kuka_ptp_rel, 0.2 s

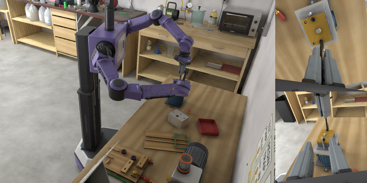R joints 64 60 114 86 124 82 -107, 540 -179 267, -3 95 -31, 100 3 0, 29. L joints 118 6 55 73 103 87 -111, 553 13 236, 0 0 -100, -67 74 0, 8. Torso joints 788. Base. Camera 451 -1417 934, -11 84 -53, 98 17 6

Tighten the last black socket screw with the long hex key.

L: PTP_REL {A1 -0.67, A2 0.30, A3 1.07, A4 -0.07, A5 -1.64, A6 1.04, A7 -20.85}
L: GRIP(0.2)
